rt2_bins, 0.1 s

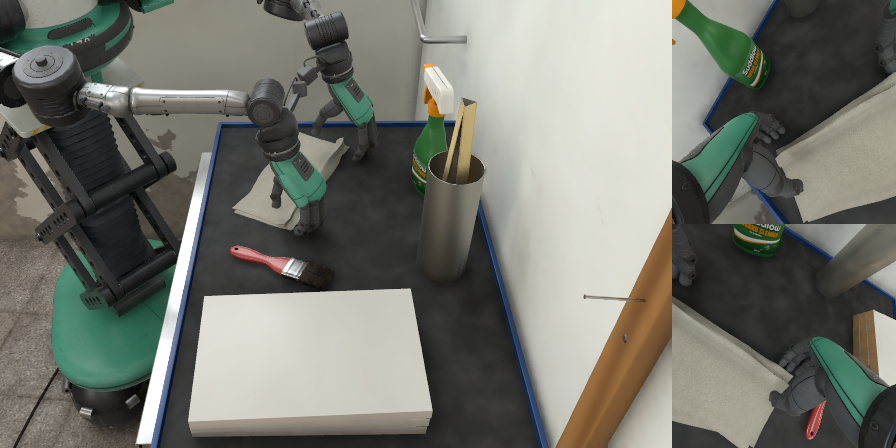R 607 78 25, -35 -14 -93, 86 35 -38, 40, tips 15 19 124, 21 74 126, 4 75 125, -13 75 121, -28 77 109. L 530 270 30, -33 -14 -93, -87 -34 36, 77, tips 15 -2 124, 21 -94 124, 4 -93 125, -12 -93 122, -27 -91 109. Camera 1230 -458 761, -51 53 -68, 72 70 0

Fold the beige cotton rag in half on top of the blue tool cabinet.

0 133 128 133 128 128 128 147 128 128 128 128 128 128 128 128 128 128 128 128 128 128 128 130 131 133 128 128 128 39 128 128 128 128 129 128 128 128 128 128 128 128 128 128 128
